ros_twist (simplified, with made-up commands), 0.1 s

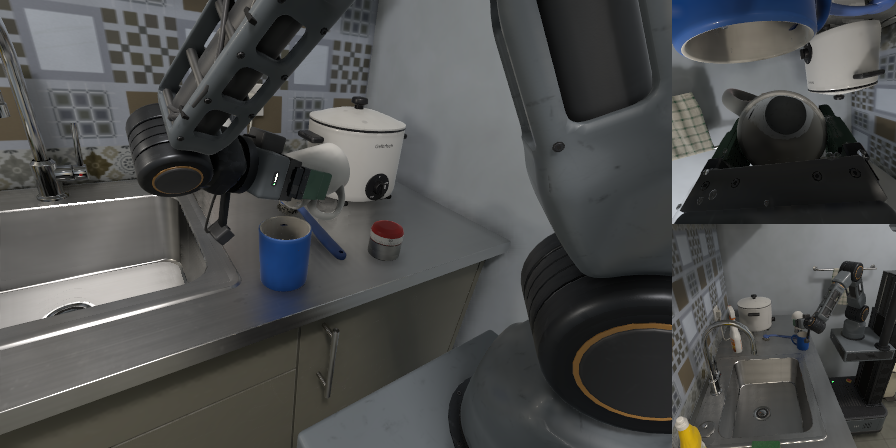R 431 77 991, 25 -92 -31, 97 26 0, 78. Camera 20 289 1155, 73 -51 -46, -53 -84 10

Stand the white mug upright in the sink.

twist: {linear: {x: 0.029, y: 0.048, z: 0.052}, angular: {x: 0.67, y: 0.10, z: -0.06}}
gripper: {position: 0.068}
